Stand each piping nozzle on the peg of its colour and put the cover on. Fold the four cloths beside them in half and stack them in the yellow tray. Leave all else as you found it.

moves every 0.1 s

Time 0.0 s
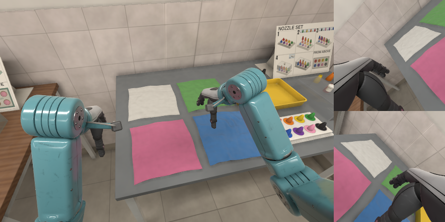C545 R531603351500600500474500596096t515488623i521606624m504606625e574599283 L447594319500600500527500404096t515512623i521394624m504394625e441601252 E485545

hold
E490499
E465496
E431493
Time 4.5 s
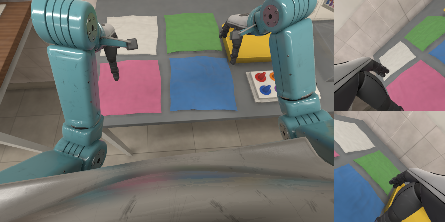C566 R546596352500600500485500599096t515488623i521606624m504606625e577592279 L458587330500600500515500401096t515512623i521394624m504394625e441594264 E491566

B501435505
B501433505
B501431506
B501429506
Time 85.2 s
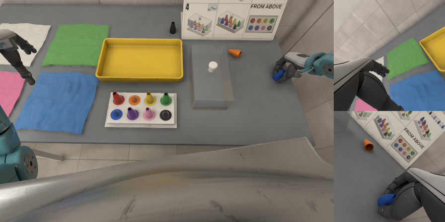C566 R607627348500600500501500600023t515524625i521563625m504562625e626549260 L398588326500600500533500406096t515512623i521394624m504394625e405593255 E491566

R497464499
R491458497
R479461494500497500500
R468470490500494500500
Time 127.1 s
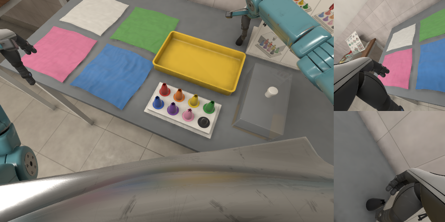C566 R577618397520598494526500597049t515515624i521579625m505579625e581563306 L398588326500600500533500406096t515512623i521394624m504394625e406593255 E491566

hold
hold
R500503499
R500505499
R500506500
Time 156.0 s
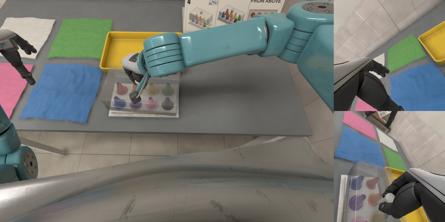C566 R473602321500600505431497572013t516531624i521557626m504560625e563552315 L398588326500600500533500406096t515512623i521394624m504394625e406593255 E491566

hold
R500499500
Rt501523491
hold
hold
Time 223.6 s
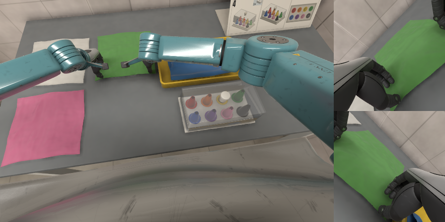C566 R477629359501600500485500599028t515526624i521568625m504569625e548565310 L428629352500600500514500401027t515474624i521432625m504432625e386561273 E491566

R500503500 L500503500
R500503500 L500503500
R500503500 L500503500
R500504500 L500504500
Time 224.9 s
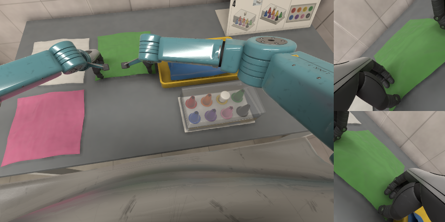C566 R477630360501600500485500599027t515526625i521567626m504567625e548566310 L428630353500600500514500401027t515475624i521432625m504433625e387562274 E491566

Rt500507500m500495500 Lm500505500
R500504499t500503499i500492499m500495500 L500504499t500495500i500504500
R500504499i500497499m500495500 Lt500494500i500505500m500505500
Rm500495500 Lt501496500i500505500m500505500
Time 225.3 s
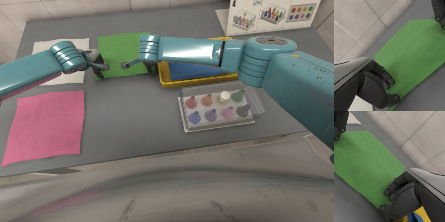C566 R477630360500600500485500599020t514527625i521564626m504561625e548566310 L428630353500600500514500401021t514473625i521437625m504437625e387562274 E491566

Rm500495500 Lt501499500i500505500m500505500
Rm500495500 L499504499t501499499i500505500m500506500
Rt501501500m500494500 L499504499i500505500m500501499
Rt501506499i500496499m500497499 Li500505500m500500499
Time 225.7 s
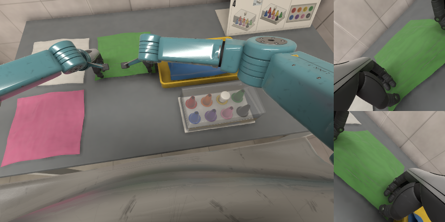C566 R477629360501600500485500599018t515528624i521563625m504557626e548566310 L428630353500600500514500401017t515473624i521443626m504439625e387562273 E491566

Rt502518495i500488497m500494497 Li500506500
R501504498t503529489i499481493m501490495 Li500506499
Rt504529488i499482493m501490495 Lt500494499i500506498m500502500
R500503500t503519491m501492496 Lt501482495i499513494m500506498
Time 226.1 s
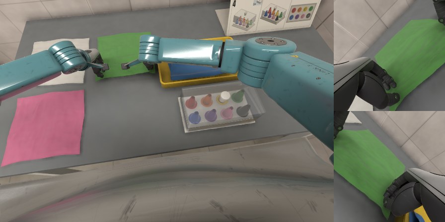C566 R477630359501600500485500599000t515545620i521553623m505550622e548566310 L428630353500600501514501401012t515470624i521446626m504439625e387562273 E491566

Ri499488495 Lt503471489i498519490m501510496
R500500500t500491505i501503503m499501503 L500499501500500500500t503472489i498518491m501510496
Rt500493505 L500498502
Rt500496504i501501502m499500503 Li498516493m500504499
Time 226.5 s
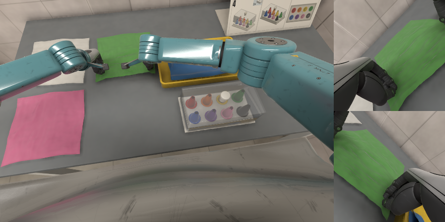C566 R477630359501600500485500599000t515541623i521553624m504550624e548566310 L428630353500600501514501401000t513457621i521452624m505448622e387562273 E491566

Rt500502501i500499501m500497501 Lt505481491i498518492m500504499
Rt500503501i500497501 Lt505480490i498519491m500505498
R500502500t500504500i500496500 L500500500t505479490m500506498
R501498500t500505500i500495499 L500496500t502505503i500497501m500497503
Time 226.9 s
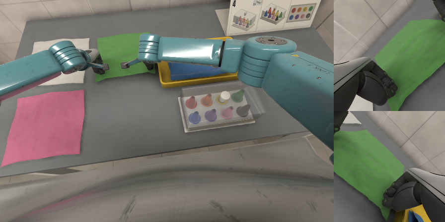C566 R477629359501600500485500599000t515542625i521552626m504548626e548566310 L428629353500600501514501401000t513457621i521453624m504450622e387562273 E491566

R501494500t500506499 L500491500t502503503i501496501m500499503
R500487501t501515494i499489495m500495497 L499486501i501496501m500500502
R500482501t503526488i498481492m501490495 L499483500t501498501m500502501
R500481501t504533482i497477488m501488493 L500482500t501497500
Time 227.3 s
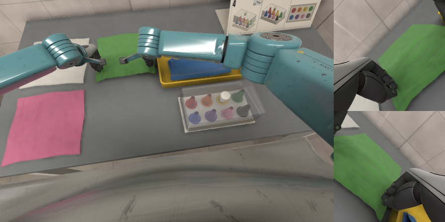C566 R477625359501600500485500599000t515544624i521551626m504546625e549564311 L428624353500600501514501401000t514460624i522449625m504449625e385560273 E491566

R500482501t505531483 L500483500t501494498i499504499m500501499
R500484501t501498501i500499500m500505501 L500484500t503482493i498514495m500506497
R500486501t501498501 L499486500t505472486i497521490m500509495
R501490500t500501500i499497499m499503500 L500489500t504480492i498515493m500506497
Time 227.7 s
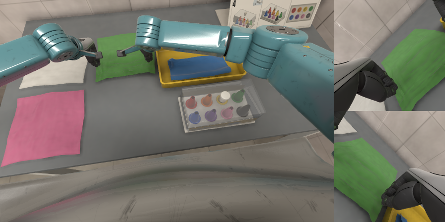C566 R477617360501600500485500599000t515543625i522553626m504549625e550561312 L428617353500600501514501401000t513455623i522452625m503451624e384557273 E491566

R500493500t500503498 L500493500t503490496i499508497m501503499
R500497501500501501500t500503498 L500497500t502499499i499501499m501500500
Rt500501499i500497499m500501500 Lt501502500i499499500m500499500
R500500500500500500500 Lm499500500
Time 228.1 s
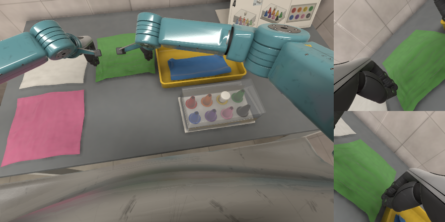C566 R477616360500600500486500599000t515543624i522552626m504549625e550561313 L428615353500600501514501401000t513460623i522452625m504450625e383556273 E491566

Rt500502499 Lt501498499
Lm500501500
Lm501501500
Rt500503499m500499500
Ri499497499 Li500498501
R500502500t500501499i500499499m500501500 L500501500t501499499i501496501m500499500
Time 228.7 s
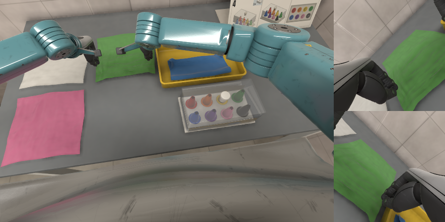C566 R477616360500600500486500599000t515543624i522552626m504549625e550560313 L428615353500600501514501401000t513460623i522452625m504450625e383556273 E491566

R500504501t500493501i501507501m500509501 L500503500t501507500i502489502m500492501
R500507501501499500500t500483501i501517502m500516501 L500507500500499500500t500516501i501481502m500487501
R500509502501498500500t500480500i500516500m500519500 L500510500500498500500t500518501i501478501m500485500
R499511502501498500500t500485500i499514499m500514500e499501500 L500511499501498500500i500482500m500486500
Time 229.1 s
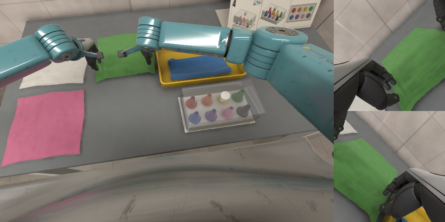C566 R477619361500600501484499599024t515527624i522566627m504566625e550562312 L428618353500600501516501401024t513475624i523434627m504437625e384558273 E491566

R499511502501498500500i499506499 L500511499501498500500t501506500i499491499
R499510502i499503499 L500511499501498500500i499498499m500495500e502503500
R499511502501499500500 L500511500t501500500
R499511502501498500500t501501500 L501510500501499500500i499501499
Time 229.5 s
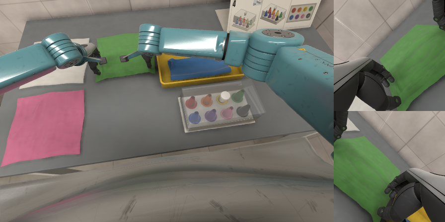C566 R476623361500600502482498598033t515522624i521571626m504570625e549563312 L428623353500600502518502402033t514478624i522429626m504430625e385559273 E491566

R499510502 L501510499501498500500
R499508502501499501500 L500508499t501499501
R499506501501499501500 L500505500
R500503501 L500503500
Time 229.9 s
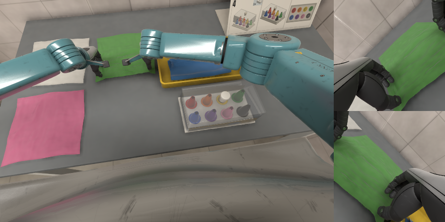C566 R476627362499600503480497598032t515523624i521571625m504570625e549564311 L428626353500600503520503402032t515477625i521429625m504430625e386561273 E491566

R500501500 L500502500
hold
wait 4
L499500500
hold
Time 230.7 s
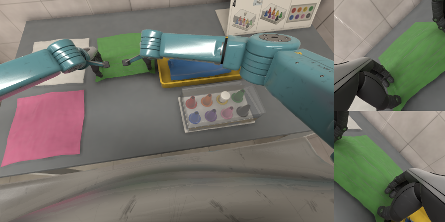C566 R476627362499600503480497598032t515523624i521571625m504570625e549564311 L428626352500600503520503402032t515477625i521429625m504430625e386562273 E491566

hold
hold
R500501500
R500502500 L500502500
R500503500 L500503500
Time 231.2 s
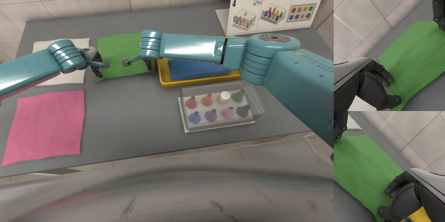C566 R476627362499600503480497598032t515523624i521571625m504570625e549565311 L428627353500600503520503402032t515477625i521429625m504430625e386562273 E491566

R500504500 L500503500
R500504500 L500503500
R500504500 L500504500
R500504501 L500504500
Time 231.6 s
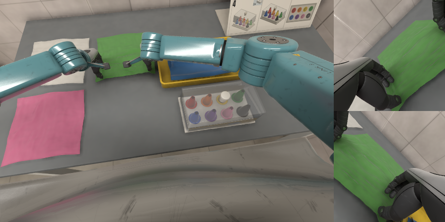C566 R476629362499600503480497598032t515523624i521571625m504570625e548565310 L428628352500600503520503402032t515477625i521429625m504430625e386562272 E491566

R500504501 L500503500
R500503500 L500503500
R500504500 L500504500
L500504501
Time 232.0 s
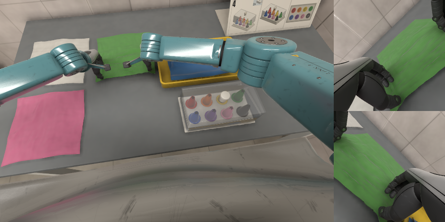C566 R476630363499600503480497598033t515523624i521571625m504570625e548566310 L428630353500600503520503402032t515477625i521429625m504430625e387563273 E491566

R501504500 L500505501
hold
Lt501499499
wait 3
Rt500504500i500495500m500495500 Lt501496500i500505500m500505500
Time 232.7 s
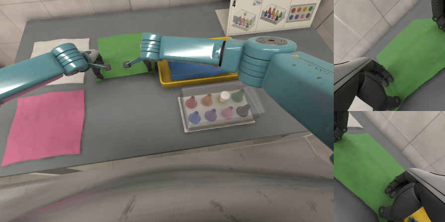C566 R476630363499600503480497598032t515524624i521571625m504571625e548566310 L428630353500600503520503402033t514478624i521429625m504430625e387563273 E491566

hold
Ri500495500m500495500 Li500505500m500505500
Rt500505500i500495500m500494500 L499505500i500505500m500506500
Ri500495500m500495500 Lt501500500i500505500m500506500
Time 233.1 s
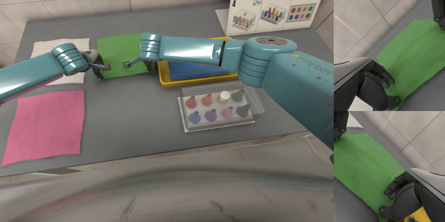C566 R476630362499600503480497598025t515525624i521565625m504565626e548566310 L428630353500600503520503402027t514477624i521435626m504435626e387563273 E491566

Rt501500500i500495500m500494500 L499504500i500505500m500506500
R501505502i500495500m500494500 Li500506500m500506500
Ri500495500m500494500 Li500506500m500506499
R501504501i500495500m500494500 L500505499i500506500m500502499
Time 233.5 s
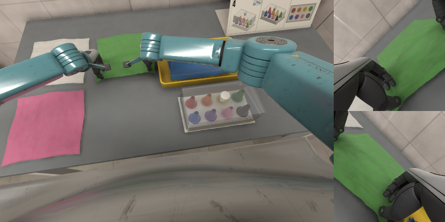C566 R476630363499600503480497598021t515524624i521560626m504559626e548566310 L428630353500600503519503402023t514478624i521441626m504439626e387563273 E491566

Ri500494500m500494500 Li500506500
Ri500494500m500494499 Li500506499
Ri500494500m500493499 Li500507499m500499500
Ri500494499m500499499 Li500507498
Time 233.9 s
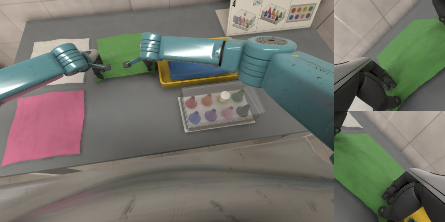C566 R476629363499600503480497598014t515523624i521552626m504551626e548566310 L428630353500600503520503402018t514478624i522448626m504440625e387563273 E491566

Rt501507499m501498499
Rt502520495i499489495m501495497 Lt502488498i499506497m500504498
Rt503531490i498484491m501490495 Lt503476494i498511495m500508497
Rt504534488i497483491m501490495 Lt504467488i498516491m501511495
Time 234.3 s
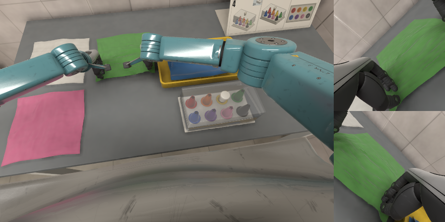C566 R476630362499600503480497598000t515534622i521543623m505546623e548566310 L428630353500600503520502402006t515472623i521457622m504444624e387563273 E491566

R500503502m500493497 Lt504471490i498514493m501509497
R500501501500500500500t501495503i501503502m499503504 L500501501500500500500t504477491i498514493m500506498
Rt502506499i499499499m499503501 L500500500t505478492i498516492m500504500
R500501501t503519494i498489495m501497499 Lt505477490i498517490m500504499
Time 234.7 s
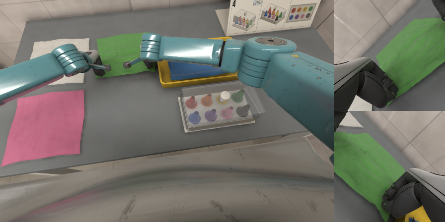C566 R476630362499600503480497598000t514536623i521546624m504545624e548566310 L428630352500600503520502402000t513462622i521457623m504452621e387563273 E491566

Rt504531486i497481489m501491495 Lt505476490m500505499
Lt506476490m500505499
Rt505528487 Lt506476490
Ri497482490 Lt506476489m501505498
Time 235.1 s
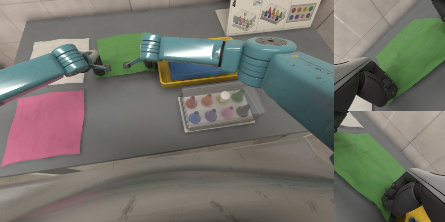C566 R475630362499600503480497598000t514540623i521545624m505544624e548566310 L428630352500600503520503402000t512461622i520457623m504454622e387564273 E491566

R501500501 L499499501t506475489
R501498501 L499498501m500505497
R501495501 L500495500
R500493500t505527487 L501492500
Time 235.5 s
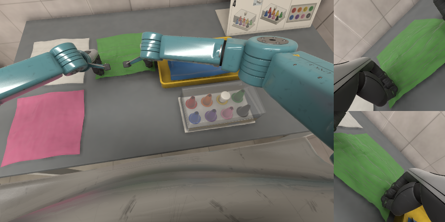C566 R476629362499600503480497598000t514540623i521546624m505544624e548565310 L428629352500600502520502402000t512461622i520456623m504454622e387563272 E491566

R500492500 L500491500
R500492500 L500491500m502505498
R500492500t505527487i498484491m500496496 L500491500i498514492
R500492500 L500491500
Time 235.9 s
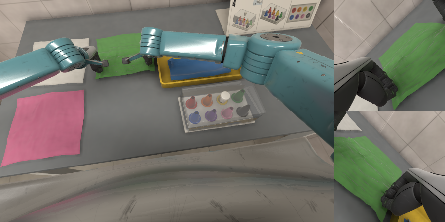C566 R476625362499600503480497598000t514541623i521546624m504544624e549564311 L428625352500600503520503402000t513461622i521456623m505453623e386562272 E491566

R500492500 L500492500m500507497
R500493500t504518492i499488494m501497498 L500493500t504483493i498510495m499504498
R500495500t503510496i500493497m501500500 L500495500500499501500t503491496i499505497m498501499
R500496501t502502499i501498499m500502501 L500496500t502499499i500499500m498498500
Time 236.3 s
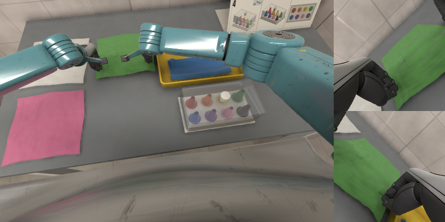C566 R476622362499600503480497598000t514542622i521548625m504547624e550563311 L428622352499600503520503402000t514461622i522455624m504453623e385560272 E491566

Rt501497500i502501500m500503501 L501498501500500500500t501505501i499495502m499497502
R500499500t500497500 L500499501i500497501
hold
Lt501489496i499508496m500504498
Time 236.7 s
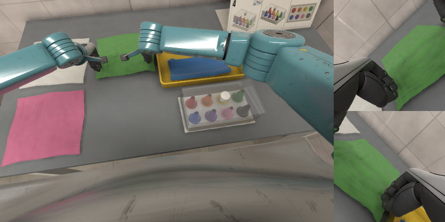C566 R476622362499600503480497598000t514538623i522550625m504550625e550563312 L428622353499600503520503402000t515465623i522451625m504450625e385560273 E491566

Rt502512496i499492497m500496498 Lt503477490i498515492m501508495
R500499500t504523490i498485493m501492496 L500499500t500503501i500497501m500498500
R500497500t504526487i497483491m501491495 L500497500t500504503i501495502
R500494501t503517492i499488494m501494497 L500494500t501503503
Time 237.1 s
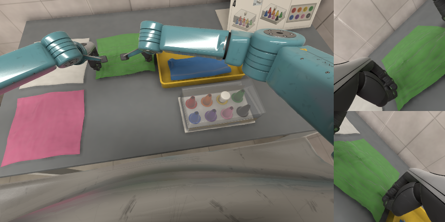C566 R476621362499600503480497598000t512543621i519548624m504548624e550563312 L428621353499600503520503402000t514464623i522450625m504450625e385560273 E491566

R500491501t503508496i503493497m500497498 L500491500t501499501m500499501
R500490501t502500500i503499500m499500500 L500490501t501496500
R500490500t502495501i504502501m499502501 L500490501t500496500i499500500
R500490501 L500490501t500497500
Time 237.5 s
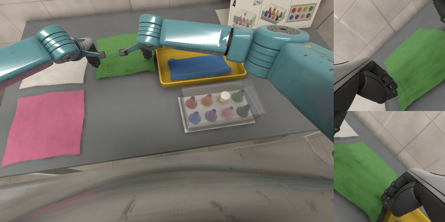C566 R476617363499600503480497598000t514540622i523550625m503550625e550561312 L428616353499600503520503402000t515460624i522448626m504449625e384558273 E491566

R500490501 L499490501t500496501i499501500
R500491501t501504499i499496499m501498499 L499491501t501493497i499507497m500503498
R500492500t502517494i498488495m501494497 L500492500t503481492i498515494m501507497
R500493500t504527487i497481490m501490494 L500494500i499514494
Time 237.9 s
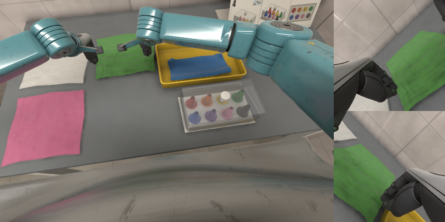C566 R476613363499600503480497598000t514543621i523547625m504548624e551559313 L428613353500600503520503402000t514457623i520450625m505451625e384557273 E491566

R500495500t500495502i499504501m500502501 L500495500t502487495i500509496m500503498
Rt501493503i500506502e500495502 Lt501497499i501503499m499500500
R500499501t501494503 L500499500t500500499i499500500m499499500
hold
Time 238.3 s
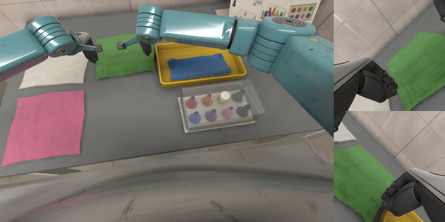C566 R476612363499600503480497598000t514538623i522552626m504550625e551558314 L428612353499600503520503402000t514459623i522450626m504450625e384556273 E491566

Rt500500501
Rt501502500i500499500 Lm500501500
Rt501502500 Lt501498500
R499500499t501503500i499499499
Ri499499499 Lt501497500i499502499
